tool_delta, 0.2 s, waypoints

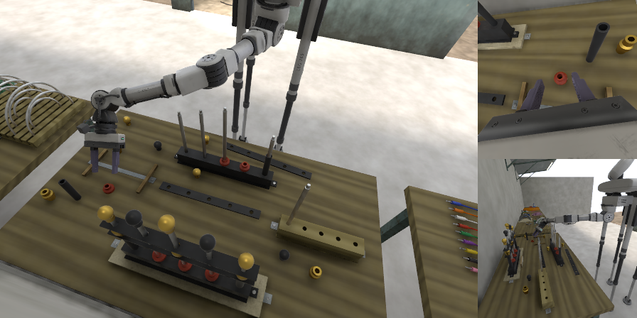R -414 659 463, -3 69 -72, -100 0 4, 55. Base. Camera 1556, 4 78 62, 100 -5 0

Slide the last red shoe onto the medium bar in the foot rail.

R498501507 B500500500
